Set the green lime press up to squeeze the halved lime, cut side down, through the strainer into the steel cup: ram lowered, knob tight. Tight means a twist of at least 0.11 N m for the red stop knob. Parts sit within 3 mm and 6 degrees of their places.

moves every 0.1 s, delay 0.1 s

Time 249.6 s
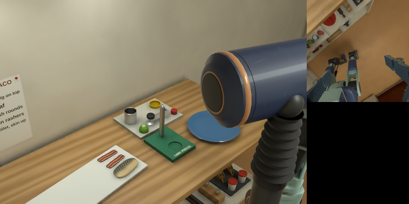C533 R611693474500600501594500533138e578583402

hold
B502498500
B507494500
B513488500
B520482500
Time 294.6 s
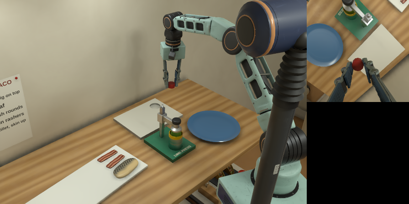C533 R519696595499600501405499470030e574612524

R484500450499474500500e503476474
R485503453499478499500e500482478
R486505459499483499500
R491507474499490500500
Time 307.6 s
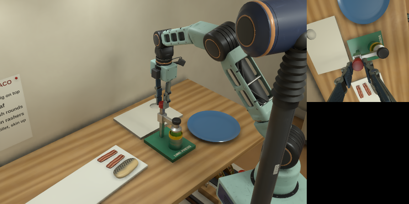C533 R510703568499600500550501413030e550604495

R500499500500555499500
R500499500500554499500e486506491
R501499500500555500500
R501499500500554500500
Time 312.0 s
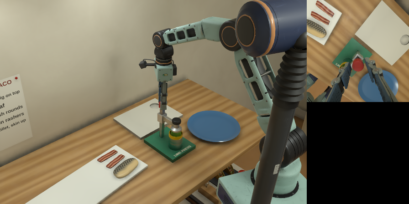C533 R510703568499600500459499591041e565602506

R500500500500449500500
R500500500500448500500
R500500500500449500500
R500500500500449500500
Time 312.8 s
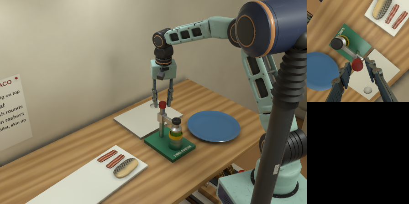C533 R510703568499600500405499468041e572603512

R500501500500461500500
R500500500500474500500
R500500500500489500500
R500500500
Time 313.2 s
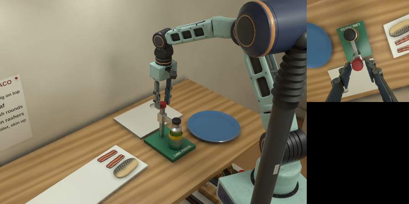C533 R510703568499600500426500433041e574604514

R500500500500500500500
R500500500500500500481
hold
hold
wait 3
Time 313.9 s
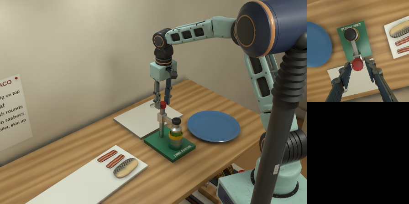C533 R510703568499600500426500433031e574604514

hold
hold
hold
hold
R500500499500507500500
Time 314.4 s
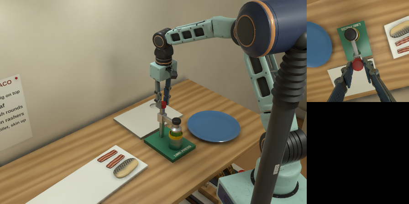C533 R510703568499600500426500433030e574604514

R500500499500520500500
R500500499500535500500
R500500499500547500500
R499500499500552500500
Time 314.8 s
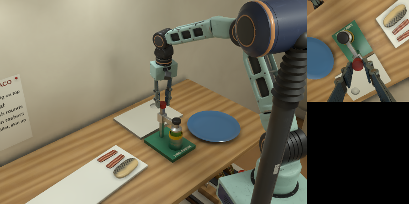C533 R510703568499600500403499476030e572603512

R499500499500554500500
R499500499500554500500
R499500499500555500500
R499500499500555500500
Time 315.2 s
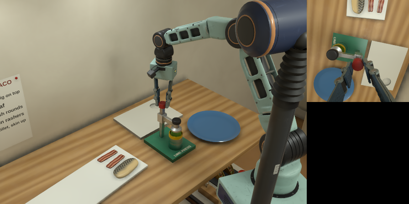C533 R510703568499600500422499563030e569602509

R499499499500555500500
R499499499500555500500e489499490
R499499499500556500500
R499499499500555500500
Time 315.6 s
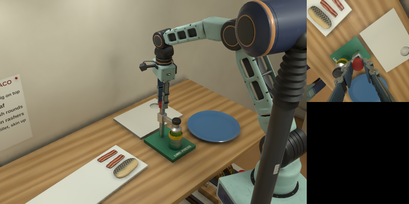C533 R510703568499600500493500600030e564602505

R499499500500555500500
R499499500500555500500
R499499500500555500500
R499499500500555500500
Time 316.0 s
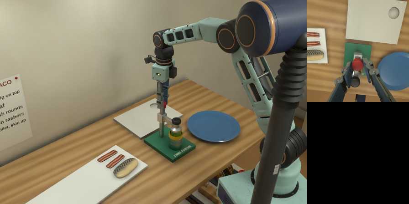C533 R510703568499600500560500580030e561602502

R499499500500555500500
R499499500500555500500
R499499500500555500500e488502490
R499499500500555500500
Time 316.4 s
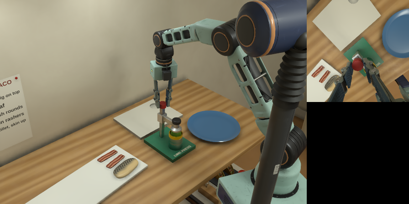C533 R510703568499600500600501499030e556603499

R499499500500555500500
R500499500500555500500
R500499500500555500500
R500499500500555500500
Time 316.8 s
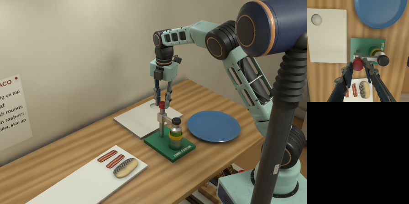C533 R510703568499600500574501433030e552604496

R500499500500555500500
R500499500500555499500
R500499500500555499500
R500498500500555500500
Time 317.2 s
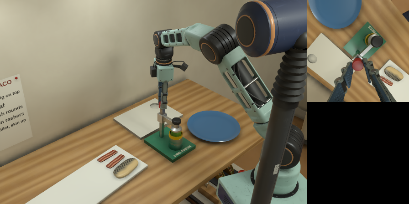C533 R510703568499600500502500400030e547606493

R500498500500556500500e485507491
R500498499500549500500
R500498499500540500500
R500498499500528500500
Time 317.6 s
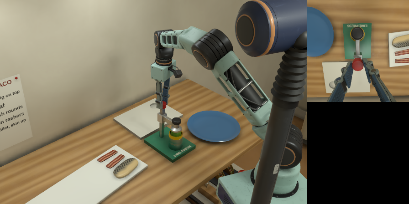C533 R510703568499600500433500425030e542608489

R500498499500512500500
hold
hold
R500498499500500500510
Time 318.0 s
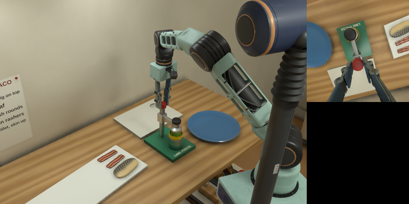C533 R510703568499600501426500433030e541609489

hold
hold
hold
R500501501500498500500
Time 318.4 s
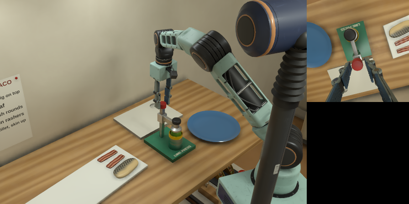C533 R510703568499600501426500433040e541609489

R500501500500492500500
R501501500500483500500
R501501500500468499500
R500501500500455499500
